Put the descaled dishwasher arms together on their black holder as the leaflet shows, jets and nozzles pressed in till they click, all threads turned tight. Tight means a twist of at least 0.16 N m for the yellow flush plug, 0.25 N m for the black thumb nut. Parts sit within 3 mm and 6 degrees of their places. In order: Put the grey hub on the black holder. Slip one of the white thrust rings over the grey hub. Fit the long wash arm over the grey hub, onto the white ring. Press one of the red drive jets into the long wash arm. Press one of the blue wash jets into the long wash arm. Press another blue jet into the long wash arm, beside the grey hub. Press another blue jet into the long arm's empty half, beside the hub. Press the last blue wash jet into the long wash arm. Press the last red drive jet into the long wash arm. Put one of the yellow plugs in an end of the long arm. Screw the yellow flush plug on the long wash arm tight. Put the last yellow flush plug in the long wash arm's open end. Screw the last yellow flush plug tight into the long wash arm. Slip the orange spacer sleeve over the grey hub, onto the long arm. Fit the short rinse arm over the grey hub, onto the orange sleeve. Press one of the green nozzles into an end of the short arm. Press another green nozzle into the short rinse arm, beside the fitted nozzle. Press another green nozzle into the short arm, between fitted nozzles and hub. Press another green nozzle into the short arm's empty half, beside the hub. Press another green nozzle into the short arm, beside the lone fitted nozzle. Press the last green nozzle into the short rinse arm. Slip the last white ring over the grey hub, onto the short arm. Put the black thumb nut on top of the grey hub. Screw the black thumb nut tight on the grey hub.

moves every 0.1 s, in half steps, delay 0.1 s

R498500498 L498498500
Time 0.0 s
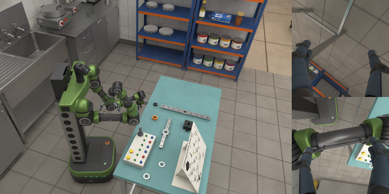C543 R439823564500600500600500504126t500425646i512574647m488574647e483849568 L508969717544588518411545501126t500575645i512426647m488426647e418924679

R494496499 L499498510500496498500
R490492499 L496496526498488496500
R486486499 L495494555497474490500
R484484499 L494492589494460482500
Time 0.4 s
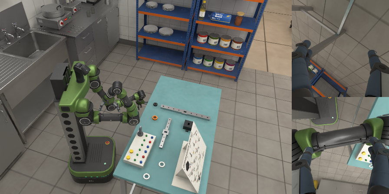C543 R438823564500600500600500504126t500425646i512574647m488574647e483848568 L508968720545587519411546497126t500575645i512426647m488426647e418924679

R482484500 L492492617492448477500
R482484498 L490490637489438471500
R482484498 L490486639485434471500
R482484498 L489480631482434473500
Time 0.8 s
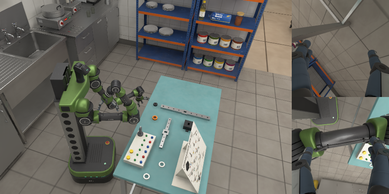C543 R436820564500600500600500504126t500425646i512574647m488574647e484845568 L507967738549583528422556471126t500575645i512426647m488426647e418923685

R486488497 L494470615476434480500
R490492499 L496462595471434488500
L499456580469432495500
L500452570468432497500
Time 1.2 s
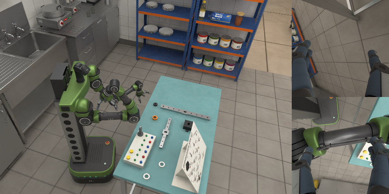C543 R434818564500600500600500504126t500425646i512574647m488574647e484842568 L506963757545582535445556438126t500575645i512426647m488426647e422920694

L498450566468430499500
L500450564470430499500
L499448562472428498500
L500448564476428500500
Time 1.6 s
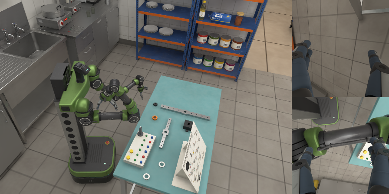C543 R434818564500600500600500504126t500425646i512574647m488574647e484841568 L506956768532588535475544413126t500575645i512426647m488426647e428912705

L498444564478428502500
L494438567478428506500
L492430569481428510500
L488422571481428514500
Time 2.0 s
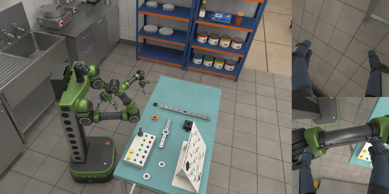C543 R434818564500600500600500504126t500425646i512574647m488574647e484841568 L505947778516593533512532406126t500575645i512426647m488426647e433904714

L486418571483432516500
L486418567485434517500
L487430559491444517500
L490444545495456514500
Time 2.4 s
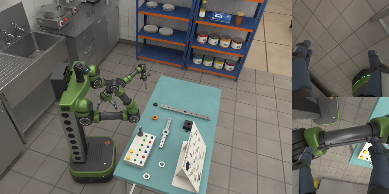C543 R434818564500600500600500504126t500425646i512574647m488574647e484841568 L503935790496596527544526414126t500575645i512426647m488426647e439889725

L492464527497472510500
hold
L496490504
hold
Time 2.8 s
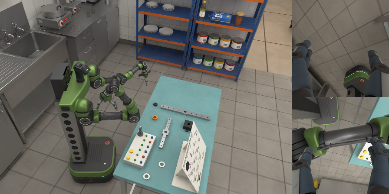C543 R434818564500600500600500504126t500425646i512574647m488574647e484841568 L502930795486596523556527421126t500575645i512426647m488426647e442878731

hold
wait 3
R496500496 L498496496
R495500494 L496494496
hold
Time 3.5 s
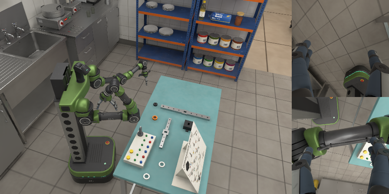C543 R434818564499600500600501504126t500425646i512574647m488574647e484841568 L502930795486596523556527421126t500575645i512426647m488426647e442878731

L498496496
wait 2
R498498498
R498494498 L498492498
R498488498e500492502 L498486498e500490500
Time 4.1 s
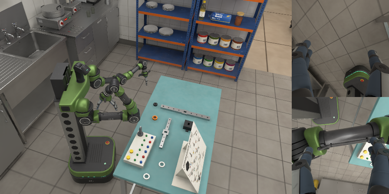C543 R433818564500600500600500504126t500425646i512574647m488574647e484841568 L502929795486596523556527421126t500575645i512426647m488426647e442878731

R498482498e500486502 L498478498e500480500
R498474498e500476500 L498470498e500470500
R498464496e500468500 L498462498e500462500
R498456496e500460500 L498454498e500458500
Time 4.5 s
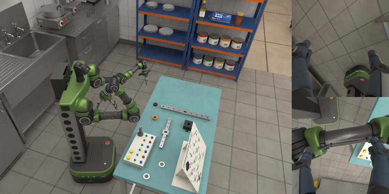C543 R434816564499600500600501504126t500425646i512574647m488574647e484839568 L502927795486596523556527421126t500575645i512426647m488426647e442876731

R498448496e500450500 L498444498e502454500
R498450498e500452502 L498446498e502454500
R496454498e500458502 L498452498e500454500
R498458498e500462502 L498456498e500454500
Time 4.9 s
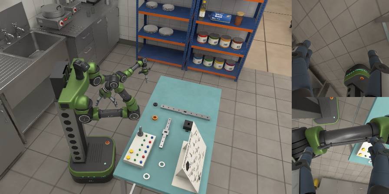C543 R434808564500600500600500504126t500425646i512574647m488574647e484831568 L502919795486596523556527421126t500575645i512426647m488426647e442870731

R498456498e500460502 L498454498e500454500
R498456498e500460502 L498454496e500454500
R498456496e500460502 L498454496e500452498
R498454496e500458500 L498450496e500448500
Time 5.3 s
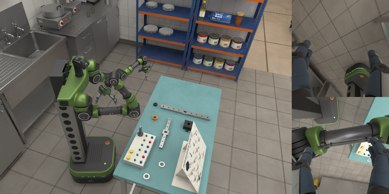C543 R434801564500600500600500504126t500425646i512574647m488574647e484824568 L502912795486596523556527421126t500575645i512426647m488426647e442863731

R498450496e500454500 L498446498e502446500
R498450498e500452502 L498446498e502446500
R496450498e500454502 L498448498e502446500
R496450498e500454502 L498448498e502446500
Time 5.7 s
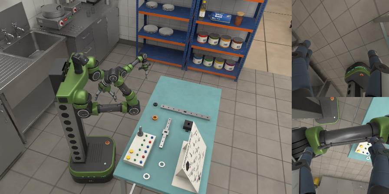C543 R434794564500600500600500504126t500425646i512574647m488574647e484817568 L502905795486596523556527421126t500575645i512426647m488426647e442856731

R498450496e500454500 L498448498e502446500
R498450496e500454500 L498448498e502448500
R498452496e500456500 L498450498e502450500
R498456498e500460502 L498452498e502452500
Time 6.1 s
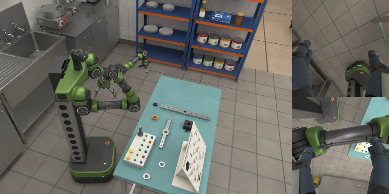C543 R433786564500600500600500504126t500425646i512574647m488574647e484809568 L502897795486596523556527421126t500575645i512426647m488426647e442848731

R498458498e500462502 L498454498e502452500
R498458498e500462502 L498454498e502452500
R498458496e500460502 L498454496e502452500
R498454496e500456502 L498452496e502450500
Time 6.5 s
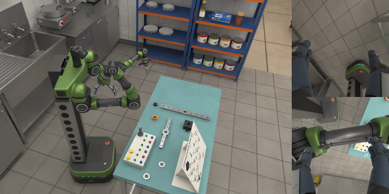C543 R434779564499600500600501504126t500425646i512574647m488574647e484802568 L502890795486596523556527421126t500575645i512426647m488426647e442841731

R496452496e500456502 L498452496e502448500
R496450498e500454502 L498448498e502446500
R496452498e500456502 L498450498e502448500
R498454498e500458502 L498450498e502450500
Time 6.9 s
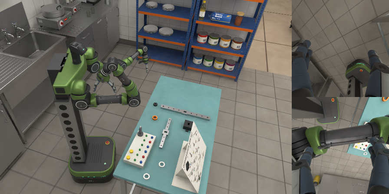C543 R433771564500600500600500504126t500425646i512574647m488574647e484794568 L502882795486596523556527421126t500575645i512426647m488426647e442833731

R498456496e500460500 L498454498e502452500
R498456496e500460500 L498454498e502452500
R498456496e500460500 L498454496e502452500
R498454496e500458502 L498450496e502450500
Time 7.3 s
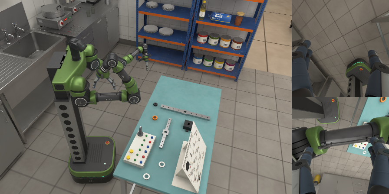C543 R433764564500600500600500504126t500425646i512574647m488574647e484787568 L502875795486596523556527421126t500575645i512426647m488426647e442826731

R498454498e500458502 L498452496e502450500
R498456498e500460502 L498452498e502450500
R498456498e500462502 L498454498e502452500
R498458496e500462502 L498456498e502452500
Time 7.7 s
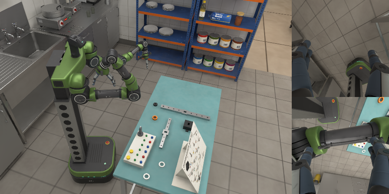C543 R434757564500600500600500504126t500425646i512574647m488574647e484780568 L502868795486596523556527421126t500575645i512426647m488426647e442819731

R496456496e500458500 L498452498e502452500
R496460496e500464500 L498456496e502454500
R496458496e500462502 L498454496e502454500
R498458496e500462502 L498456496e502454500
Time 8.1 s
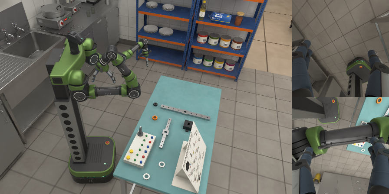C543 R434750564500600500600500504126t500425646i512574647m488574647e484773568 L502861795486596523556527421126t500575645i512426647m488426647e442812731

R498458496e500464502 L498458498e502452500
R498458498e500462502 L498456498e502452500
R498456498e500462502 L496454498e500452500
R496456498e500460502 L496452496e500452500
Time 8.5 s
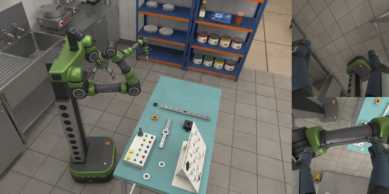C543 R434743564499600500600501504126t500425646i512574647m488574647e484766568 L502855795486596523556527421126t500575645i512426647m488426647e442805731

R496454496e500458502 L496450496e502450500
R496452496e500456502 L498450496e502448500
R498452496e500456500 L498450498e502448500
R498456496e500460502 L498454498e502450500
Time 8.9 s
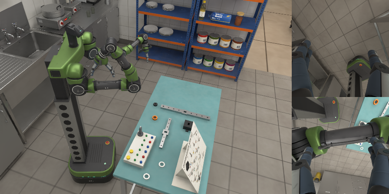C543 R433736564500600500600500504126t500425646i512574647m488574647e484759568 L502847795486596523556527421126t500575645i512426647m488426647e442798731

R498458496e500462502 L498456498e502452500
R498458496e500462502 L498456496e502452500
R498456496e500460502 L498452496e502450500
R496454496e500458502 L498450496e502448500
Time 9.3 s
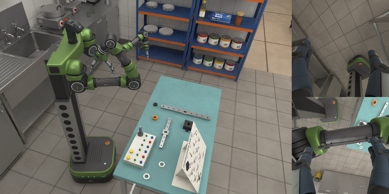C543 R434729564500600500600500504126t500425646i512574647m488574647e484752568 L502840795486596523556527421126t500575645i512426647m488426647e442791731

R496454496e500458502 L498452496e502448500
R496458496e500462502 L498456496e502448500
R498464498e498470502 L496462498e500450500
R498472498e498478502 L496470498e500458500
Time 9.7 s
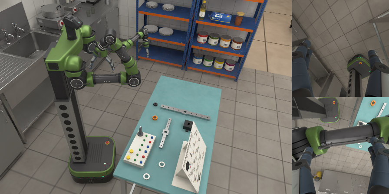C543 R433722564500600500600500504126t500425646i512574647m488574647e484745567 L502833795486596523556527421126t500575645i512426647m488426647e442784731

R498482498 L496478498e500468500
L498488496
hold
hold
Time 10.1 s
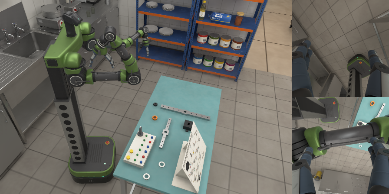C543 R434719564500600500600500504126t500425646i512574647m488574647e484741568 L502829795486596523556527421126t500575645i512426647m488426647e442779731

hold
hold
R496492496 L496490496
R496480496e500484500 L496478496e502480500
R496462496e500466500 L496460496e502462500
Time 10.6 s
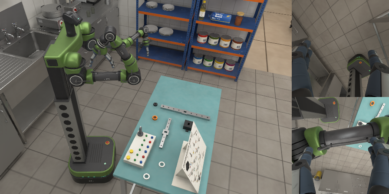C543 R434718564499600500600501504126t500425646i512574647m488574647e484741568 L502829795486596523556527421126t500575645i512426647m488426647e442779731

R496444496e500448500 L498440498e502446502
R496442496e500446500 L498438498e502444502
R496446496e500452502 L498442496e502448502
R498452496e500458502 L498450496e502450500
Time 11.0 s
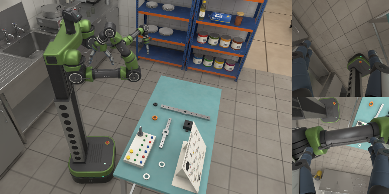C543 R433711564500600500600500504126t500425646i512574647m488574647e484734568 L502822795486596523556527421126t500575645i512426647m488426647e442773731

R498456496e500462502 L498454496e502450500
R498456496e500460502 L498454496e502448500
R498454496e500458502 L498450498e502446500
R498452496e500458502 L496450496e502448500
